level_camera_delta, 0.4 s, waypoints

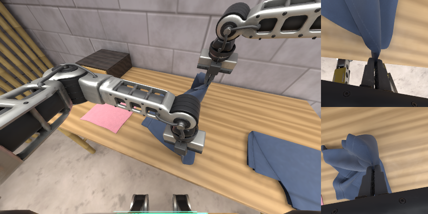R 198 259 380, 10 97 24, 92 0 -38, 4. L 81 387 139, 13 99 -5, 92 -14 -37, 4. Base. Head 0 48. Camera 1305, 0 74 67, 100 0 0

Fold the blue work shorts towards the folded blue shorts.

R463500513500492501497 L480500505500492501496 B500500460
